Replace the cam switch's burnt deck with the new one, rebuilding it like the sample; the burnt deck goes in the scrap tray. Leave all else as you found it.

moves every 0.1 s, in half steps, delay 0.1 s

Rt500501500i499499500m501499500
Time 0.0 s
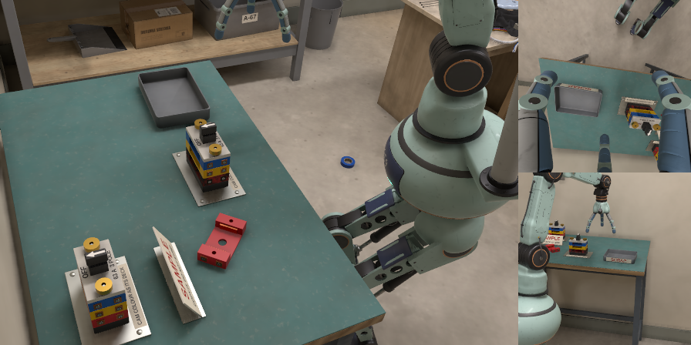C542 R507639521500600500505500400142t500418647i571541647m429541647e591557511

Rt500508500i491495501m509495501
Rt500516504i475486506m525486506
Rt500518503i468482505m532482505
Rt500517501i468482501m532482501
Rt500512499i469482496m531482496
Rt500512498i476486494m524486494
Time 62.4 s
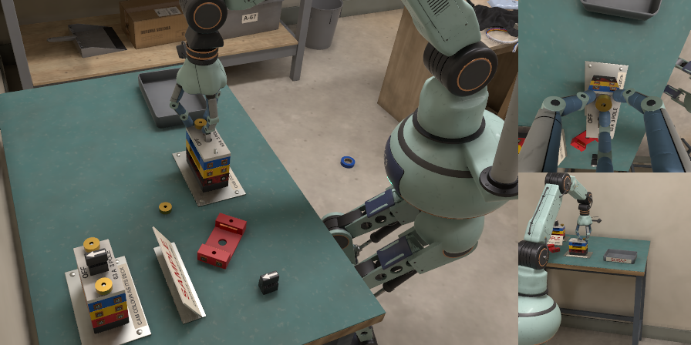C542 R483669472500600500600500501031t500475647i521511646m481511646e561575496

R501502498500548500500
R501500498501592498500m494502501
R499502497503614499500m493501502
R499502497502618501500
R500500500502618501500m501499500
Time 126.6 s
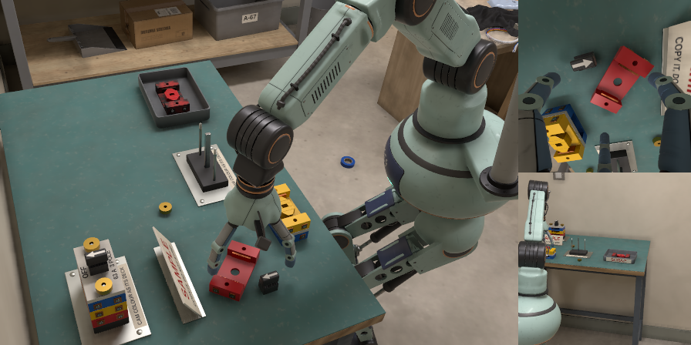C542 R510685405500600500406500534138t500423646i567538647m433539647e564588463

hold
R506500483
R511500468
R515502460
R514500462500498500500
R509500478
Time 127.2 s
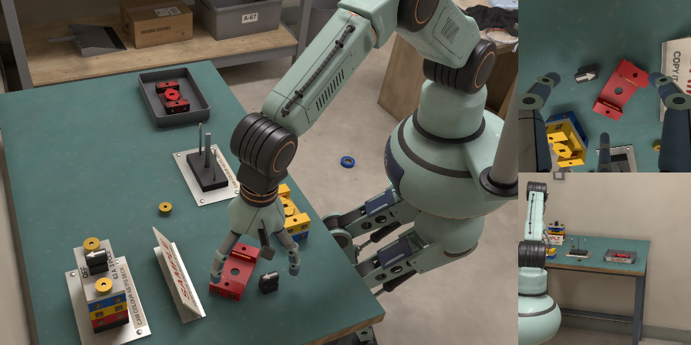C542 R512685399500600500406500534138t500423646i567538647m433539647e564591460

hold
hold
hold
hold
R498514499
R498528499
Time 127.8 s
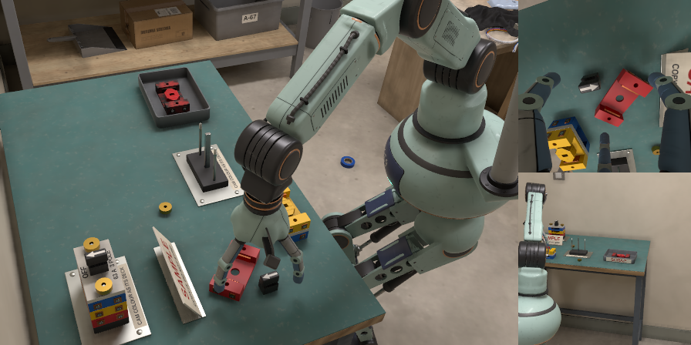C542 R513685396500600500406500533138t500423646i567538647m433539647e564592458

R500534500
R500532500
R500520500
hold
hold
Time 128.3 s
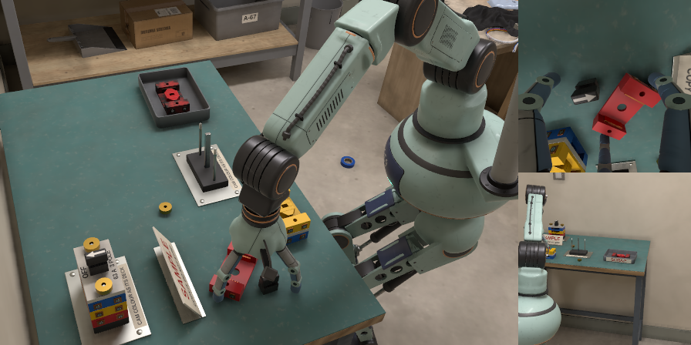C542 R512692396500600500406500533138t500423646i567538647m433539647e563595457

hold
Rt500505500i490495501m508495501
Ri487493502m512493502
Rt500503500i487493502m511493502
Ri487492501m511494501
Ri483492501m515493501
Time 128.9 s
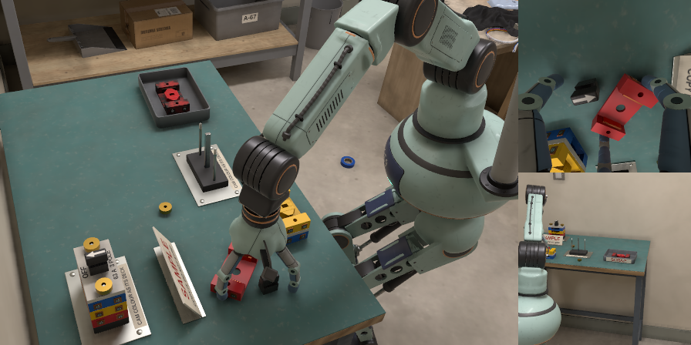C542 R512693396500600500406500533123t500427647i559533648m440533648e563595457

Rm516495501
Ri484497501m515497501
Ri484498501m515498501
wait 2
R502484501502500505500
R503466499505500509500
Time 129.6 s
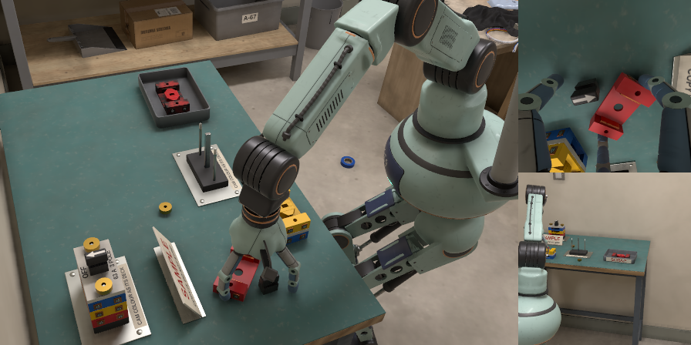C542 R512692396500600500406500533120t500427647i557529648m441530648e563595457

R503444499
R500426500501500503500
R497406507499498502500
R492400521500494500500
R486412549500484500500
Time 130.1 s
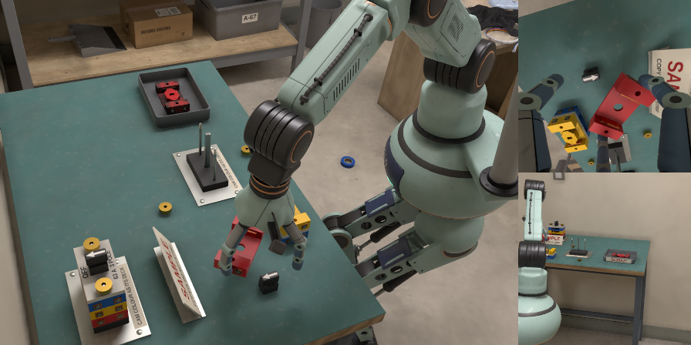C542 R512673397495600501405495532120t500427647i557529648m441530648e567587460

R480440579500476500500
R475468599501470498500
R471488606501466498500
R469500605500466500500
R471500606502468501500
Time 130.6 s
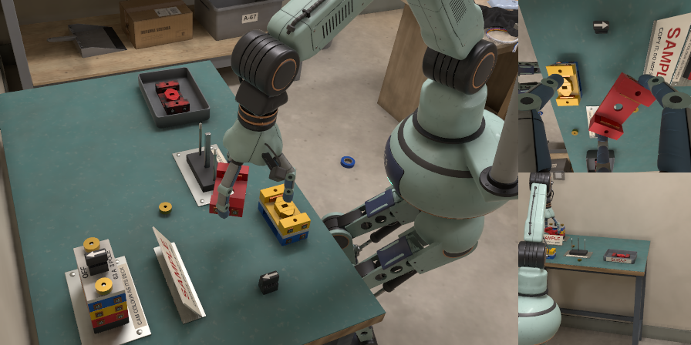C542 R506662421496600500400496507120t500427647i557529648m441530648e570576475

R473498607502466501500
R471498606500466500500
R471500606500466500500
R471500606502468501500
R475500599502470501500
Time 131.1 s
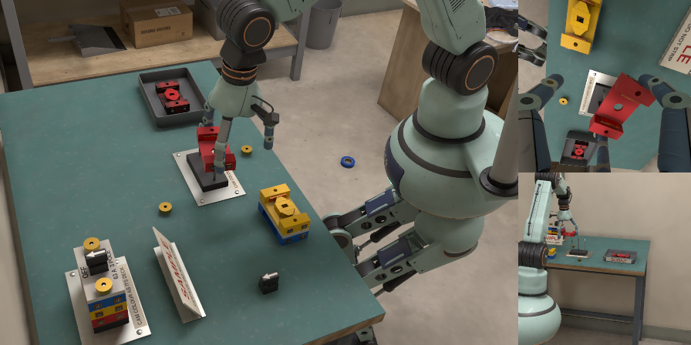C542 R498662450495600498403495475120t500427647i557529648m441530648e572569489

R477500584502472501500
R485506559502480501500
R492508530
R497506510500498500500
hold
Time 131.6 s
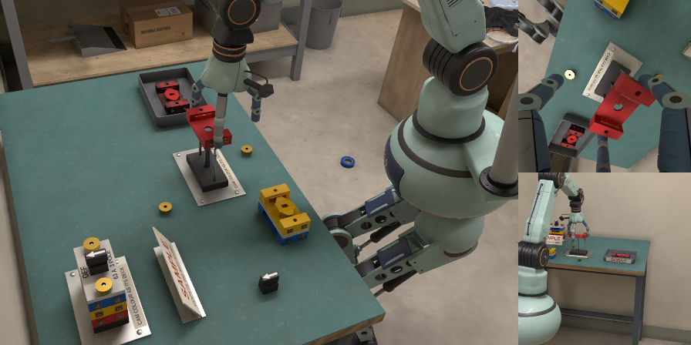C542 R494663466495600498409495459120t500427647i557529648m441530648e572568496

R501500498502500501500
R501500498
hold
R500500500
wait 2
R499502497497500501500
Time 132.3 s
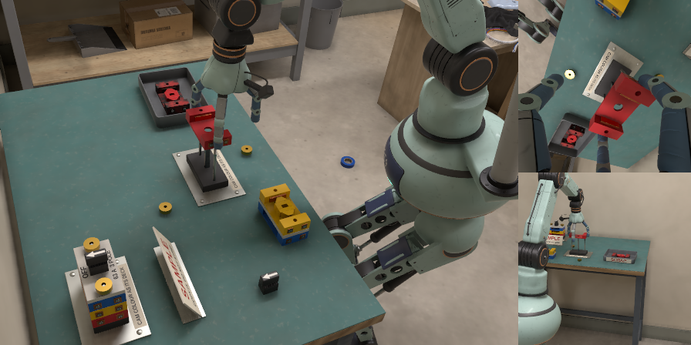C542 R494664466495600498409495459120t500427647i557529648m441530648e571568496

R500504496
R501504498498502499500
hold
R500506500
R500512500
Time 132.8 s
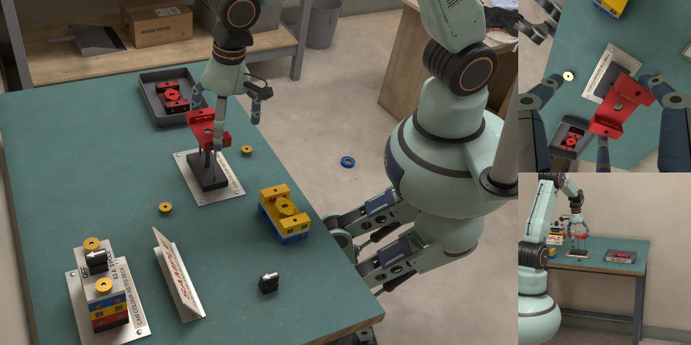C542 R494665465495600497409494460120t500427647i557529648m441530648e571568496

R500514500
R498514499
R500508500
hold
hold
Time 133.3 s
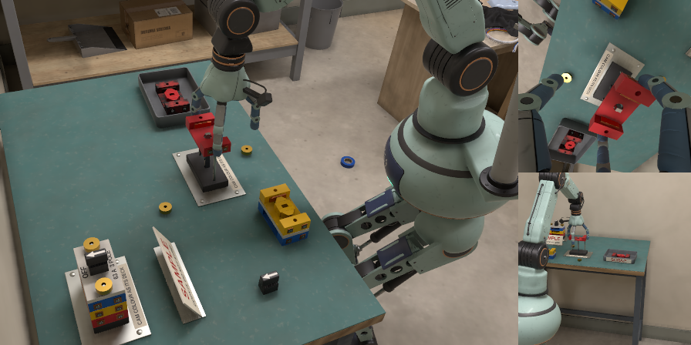C542 R494668465495600497409494460120t500427647i557529648m441530648e570569496

R500500500
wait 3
R500510500
R500520500
R500526500
R500530500
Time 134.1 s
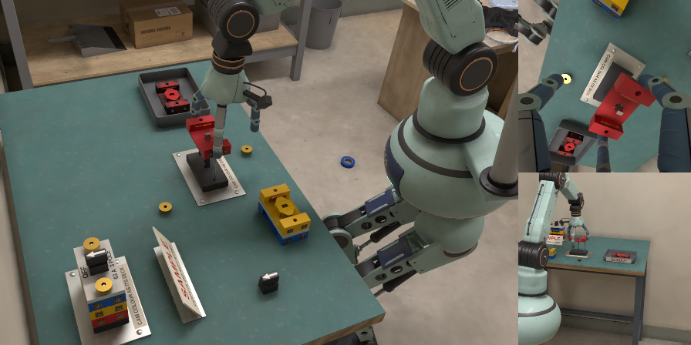C542 R494670465495600497409494460120t500427647i557529648m441530648e569569495

R500540500500500504500
R499552502499500506500
R502558501496500509500
R502556501494500513500
R502542501495500511500
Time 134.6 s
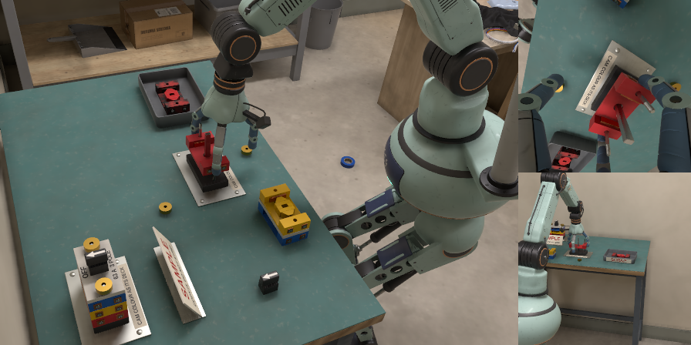C542 R494682465491600496409490460120t500427647i557529648m441530648e566572494

R502528501
R500512500498498504500
R500504500
R502502501500500500500
R500502500
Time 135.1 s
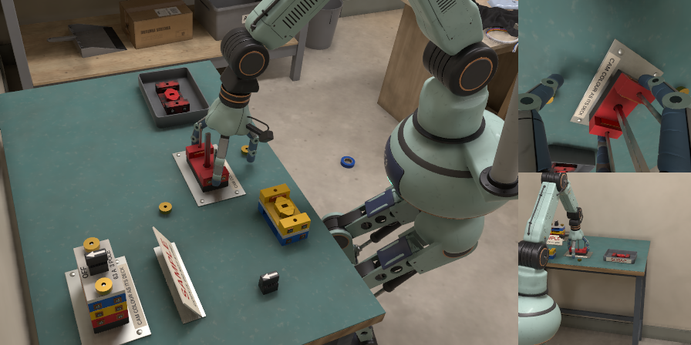C542 R494689465485599493410484460120t500427647i557529648m440530648e565572494

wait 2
Ri489497501m511498501
Ri496499501m504499501
Rt500499500i501501500m499501500
Rt500496500i503502500m497502500
R500502500t500494499i504503500m496503500
R500498500501500498500t500496500i507507500m494506500
R502482501503500495500t500499500i506507499m497505499
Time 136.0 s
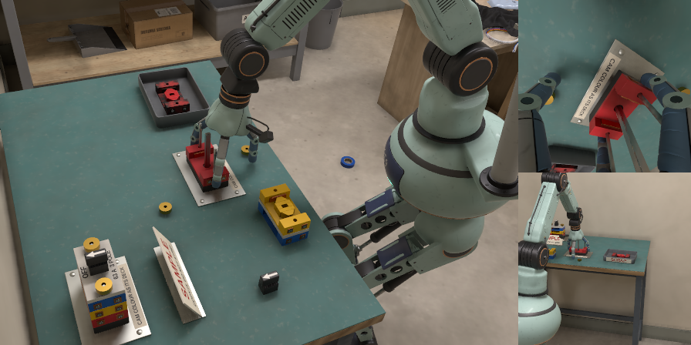C542 R494689465486599493410484460130t500422646i561531648m436533647e565572494

R501464503505500489500m499504499
R503444504508500484500
R503428504510498480500t500501500i501502499
R501426503507498486500
R499434502
